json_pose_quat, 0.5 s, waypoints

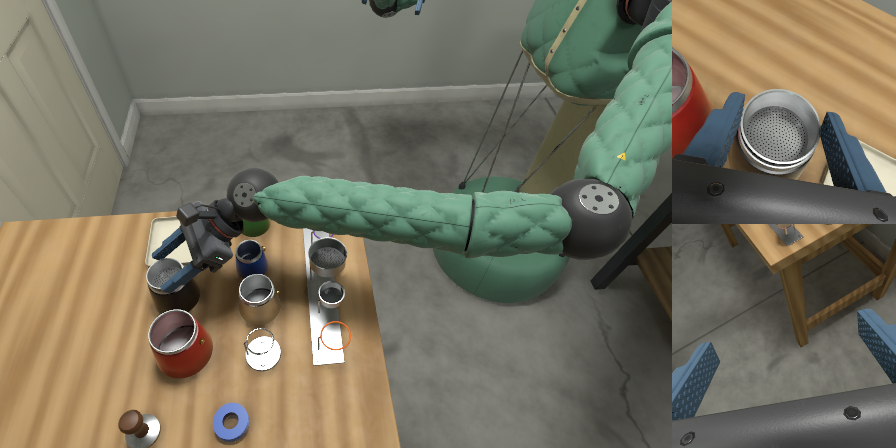R 592 -5 278, 37 69 -61, 89 -45 3, 110. L 1101 498 93, 81 22 -54, 26 -96 1, 61. Camera 903 950 757, -13 -60 -79, -98 18 3
{"right": {"position": [0.592, -0.005, 0.278], "rotation": [0.217, -0.761, -0.478, -0.382], "gripper": 0.110}, "left": {"position": [1.101, 0.498, 0.093], "rotation": [0.059, -0.871, -0.119, -0.473], "gripper": 0.061}}

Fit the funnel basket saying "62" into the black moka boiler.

{"right": {"rotation": [0.217, -0.761, -0.477, -0.382]}, "left": {"position": [1.101, 0.497, 0.091], "rotation": [0.060, -0.871, -0.119, -0.473], "gripper": 0.076}}
